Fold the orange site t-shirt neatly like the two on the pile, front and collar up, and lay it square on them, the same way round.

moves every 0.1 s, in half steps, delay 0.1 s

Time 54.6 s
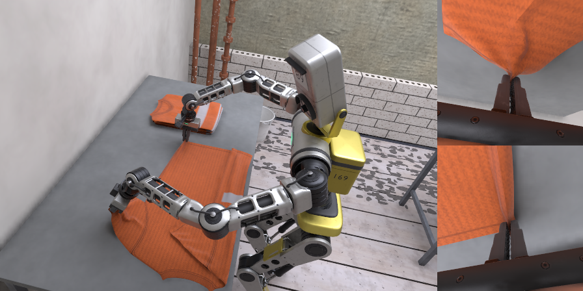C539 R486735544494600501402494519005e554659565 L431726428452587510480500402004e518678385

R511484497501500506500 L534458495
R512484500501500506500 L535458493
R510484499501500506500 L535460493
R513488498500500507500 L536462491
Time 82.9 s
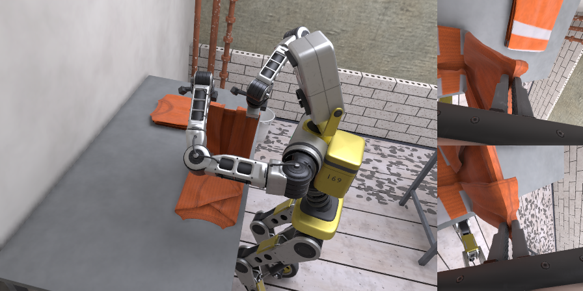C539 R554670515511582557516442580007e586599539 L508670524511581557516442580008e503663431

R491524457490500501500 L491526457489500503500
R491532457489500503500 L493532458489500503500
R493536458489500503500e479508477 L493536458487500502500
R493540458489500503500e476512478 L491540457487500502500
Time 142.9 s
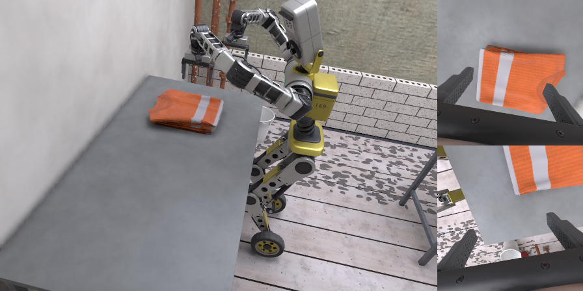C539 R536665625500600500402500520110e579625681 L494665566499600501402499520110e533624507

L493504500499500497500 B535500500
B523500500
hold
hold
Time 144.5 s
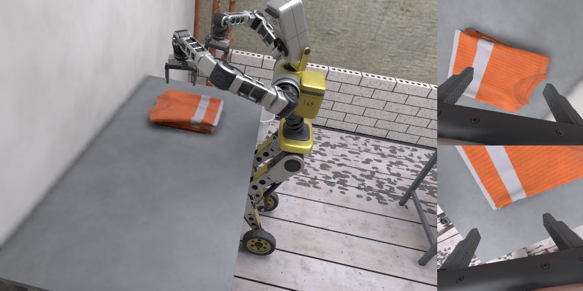C539 R514672630497600494408500540099e565629685 L476673570500600507400500498110e519628508

R453538508490532505500 L476538504512468500500e496514491
R453538508490532505496 L476538504510468499496
R452538510490532505500 L476536504509468501500
R452538510491532504496e489512498 L475538506511468502496
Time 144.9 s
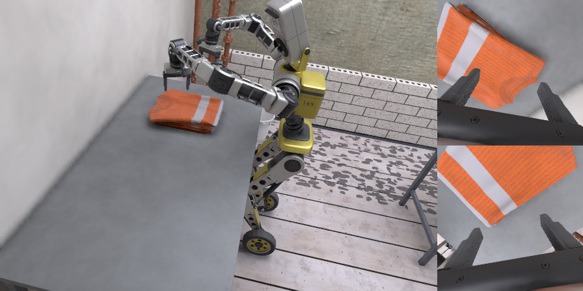C539 R502682632491599487423501564091e563633685 L470682571497599515404501471091e518632507

R452538510491534504500 L476538504512468500500
R453536508490534505496 L476538504512466500496
R454538509490532505500 L475538503512466500500
R452538510490532505496 L476538504512468500496
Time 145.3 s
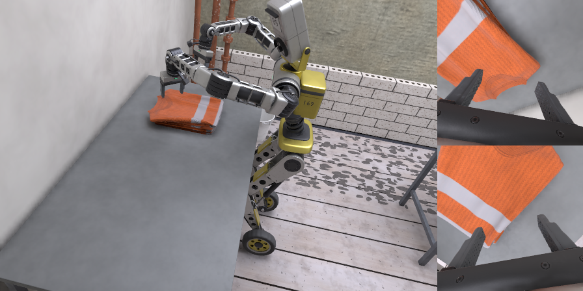C539 R492690634484597483441505581083e560637685 L465690572492597522414505448083e516636505

R452538510491532504500 L475538503509468501500
R452538510491532504496 L476538504509468501496
R452538510492534505500 L476536504512468500500
R453538511491534506497 L475536503512468500497e497512501
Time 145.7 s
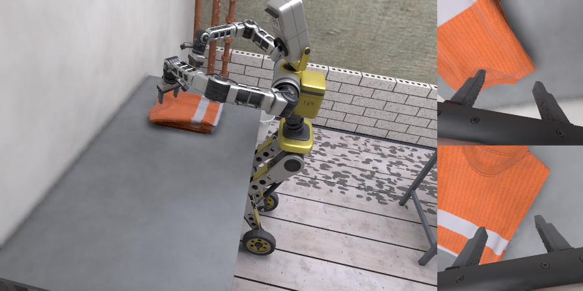C539 R482698636477595481462510592075e557641683 L460698573486595527429509430075e515640504

R452536510490532505500 L475536503512466500500
R452536513490532505496 L476536504511466502496
R450538512491532504500 L476538501509468501500
R452538510491532504496 L475538503510468499496
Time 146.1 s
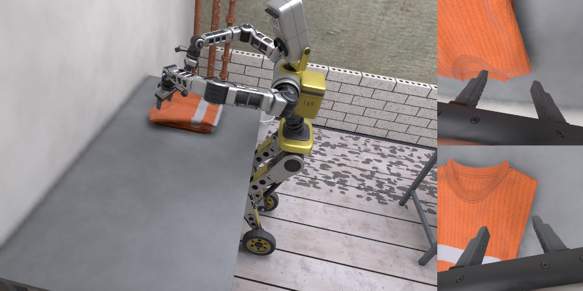C539 R473705638470593480482515597068e553646681 L455705574480593530446515417068e515643505

R453538511490534505500 L474536505512468500500
R452536513490534505496 L475538503511468502496
R452536513491532504500 L474538500511466502500
R454534509492530505500 L477536500510470499500e498510511
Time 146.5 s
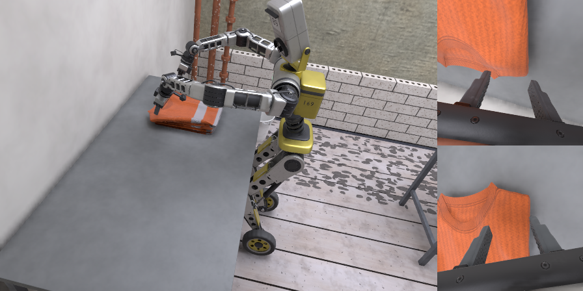C539 R461714641462591482508523597060e549651677 L449714574471591531470522407060e513647506

R472522507495520504500e487508483 L486520501507482500500e498504508
R491508504
L502500501
hold
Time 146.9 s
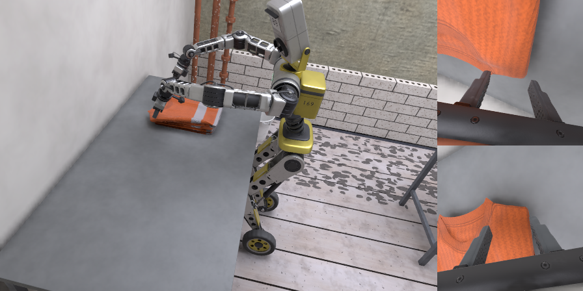C539 R456718643459590484519526595060e546654673 L446718574468589531481526405060e513649508

R500500500 L500504500500500500500
L502512497503500499500
L504524493508500498503
L505530491511500497500
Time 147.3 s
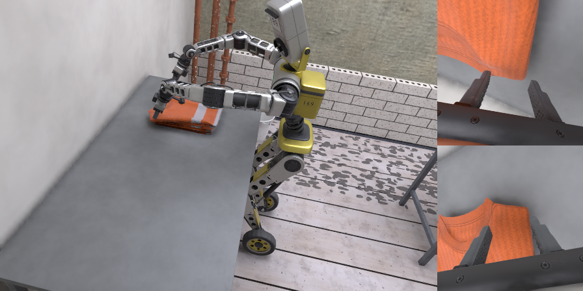C539 R456718643458590484519526595060e546654673 L446719574468589532481527406060e513650507

L503530495513500498500
L503528499510500499500
L502526501506500499500
L501522503506500499500
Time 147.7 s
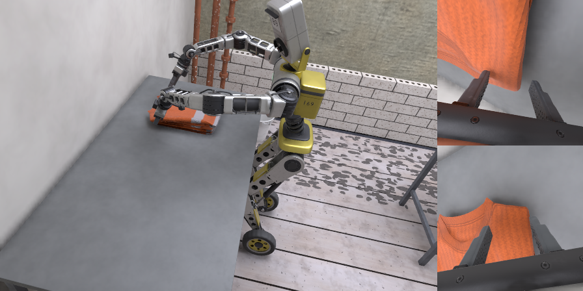C539 R456718642458590484519526595060e546654673 L447726573470587539481535408063e513655504

L501522503506500499493
L500514504
L501504506500500500488
L502498508
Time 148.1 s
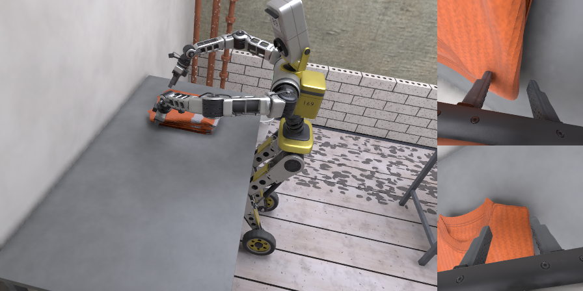C539 R456718642458590484519526595060e546654673 L447730574470586542482538409050e513659504

L501498506500500500494
L501498506
L501496506500500500490
L502496508500500500490
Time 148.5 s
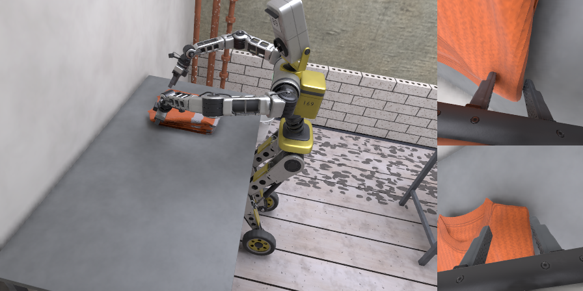C539 R456718643458590484519526595060e546654673 L448729575470586542482538409035e513658504

L500498507500500500496
L500498507
L500498507500500500493
L502498508
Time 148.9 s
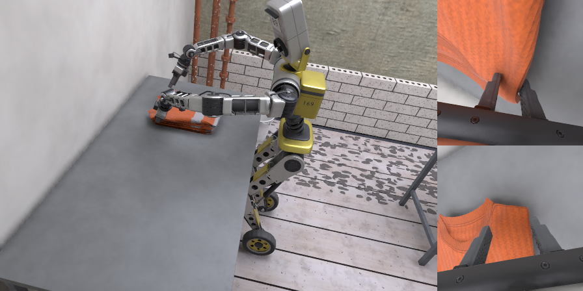C539 R456718643458590484519526595060e546654673 L448728577470586542482538409030e513658505

L503498507500500500493
L503498507
L501498506498500499494
L500498507
